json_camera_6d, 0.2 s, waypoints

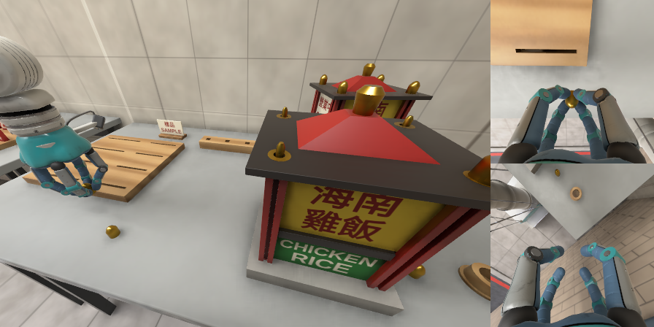R 433 -9 -10, 0 82 58, 98 10 -14, 37, tips 0 -25 123, 25 0 124, 0 25 123, -25 0 123. L -320 49 331, 2 82 57, 84 -32 44, 11, tips 0 12 122, 13 0 122, 0 -13 122, -12 0 122. Base. Head 15 35. Camera 308, 0 -82 -57
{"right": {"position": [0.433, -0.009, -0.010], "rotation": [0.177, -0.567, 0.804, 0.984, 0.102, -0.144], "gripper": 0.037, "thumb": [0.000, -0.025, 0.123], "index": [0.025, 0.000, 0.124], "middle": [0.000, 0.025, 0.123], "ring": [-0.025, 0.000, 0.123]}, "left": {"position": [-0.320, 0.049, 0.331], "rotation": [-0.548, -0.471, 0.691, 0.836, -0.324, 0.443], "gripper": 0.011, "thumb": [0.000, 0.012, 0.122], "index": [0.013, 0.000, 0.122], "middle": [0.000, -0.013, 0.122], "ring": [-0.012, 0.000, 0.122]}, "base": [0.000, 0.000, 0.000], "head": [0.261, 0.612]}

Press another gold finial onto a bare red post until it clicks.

{"right": {"position": [0.433, -0.010, -0.010], "rotation": [0.177, -0.567, 0.804, 0.984, 0.103, -0.144], "gripper": 0.037, "thumb": [0.000, -0.026, 0.123], "index": [0.026, 0.000, 0.123], "middle": [0.000, 0.025, 0.123], "ring": [-0.025, 0.000, 0.123]}, "left": {"position": [-0.235, 0.010, 0.302], "rotation": [-0.549, -0.469, 0.692, 0.836, -0.323, 0.444], "gripper": 0.001, "thumb": [0.000, -0.013, 0.104], "index": [-0.022, 0.000, 0.094], "middle": [0.000, 0.020, 0.095], "ring": [0.022, 0.000, 0.094]}, "base": [0.000, 0.000, -0.001], "head": [0.260, 0.612]}
